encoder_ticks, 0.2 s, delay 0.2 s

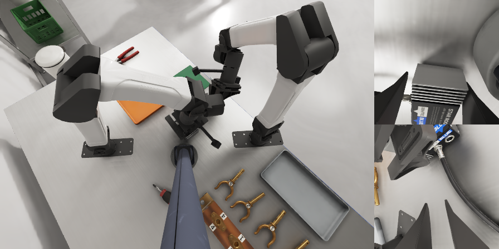R joints 23 13 118 81 64 90, 193 -118 71, -60 22 -77, 78 34 -52, 23. L joints 82 18 105 62 100 115, 96 -34 22, 15 11 -98, -54 84 1, 75. Camera -104 -4 619, 36 -2 -93, -7 -100 0
2313,2194,3390,2967,2777,3070,23,2980,2253,3246,2753,3181,3358,75

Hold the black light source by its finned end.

2313,2194,3390,2967,2777,3070,23,2980,2254,3248,2754,3180,3361,50
